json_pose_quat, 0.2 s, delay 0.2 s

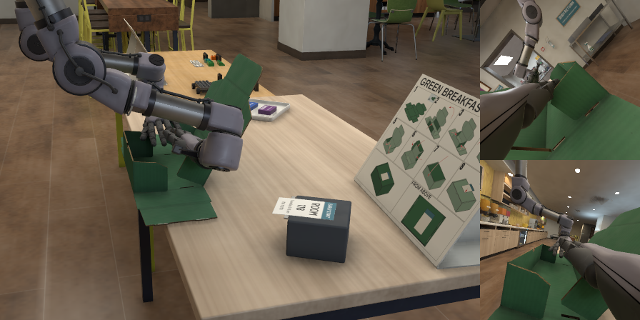R 354 -102 853, -41 49 -77, 19 87 45, 30, tips 56 104 74, 30 143 97, 5 153 102, -20 145 97, -44 122 85. L 359 116 819, 14 -34 -93, 11 94 -33, 29, tips 53 -105 75, 30 -144 97, 5 -154 101, -20 -145 98, -44 -122 85. Base. Camera 157 -1343 1345, 26 90 -35, 96 -28 1
{"right": {"position": [0.354, -0.102, 0.853], "rotation": [0.231, -0.040, -0.940, -0.249], "gripper": 0.030, "thumb": [0.056, 0.104, 0.074], "index": [0.030, 0.143, 0.097], "middle": [0.005, 0.153, 0.102], "ring": [-0.020, 0.145, 0.097], "little": [-0.044, 0.122, 0.085]}, "left": {"position": [0.359, 0.116, 0.819], "rotation": [0.081, 0.042, 0.981, -0.172], "gripper": 0.029, "thumb": [0.053, -0.105, 0.075], "index": [0.030, -0.144, 0.097], "middle": [0.005, -0.154, 0.101], "ring": [-0.020, -0.145, 0.098], "little": [-0.044, -0.122, 0.085]}, "base": [0.000, 0.000, 0.000]}

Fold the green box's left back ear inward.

{"right": {"position": [0.334, -0.102, 0.844], "rotation": [0.230, -0.042, -0.940, -0.248], "thumb": [0.056, 0.103, 0.074]}, "left": {"position": [0.356, 0.118, 0.814], "rotation": [0.087, 0.046, 0.980, -0.174], "gripper": 0.031, "thumb": [0.058, -0.103, 0.075], "index": [0.030, -0.143, 0.097], "ring": [-0.020, -0.144, 0.097], "little": [-0.044, -0.123, 0.085]}}
